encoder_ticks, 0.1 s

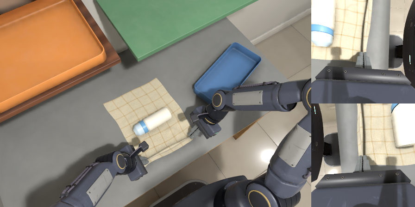R joints 5 23 -3 125 14 34 71, 353 -156 28, -1 45 -89, 100 -2 -2, 2. L joints 7 32 20 123 -8 27 107, 362 54 28, -2 -45 -89, -100 2 1, 2. Torso joints 406. Base. Camera 195 101 916, 36 -21 -91, -52 -85 -1
2109,2305,2012,3473,2211,2438,2859,2,2124,2408,2277,3449,1956,2354,3263,2,406,0,0,2048

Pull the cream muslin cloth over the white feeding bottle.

2115,2310,2017,3385,2229,2551,2873,5,2180,2411,2328,3373,2008,2451,3214,0,406,0,0,2048
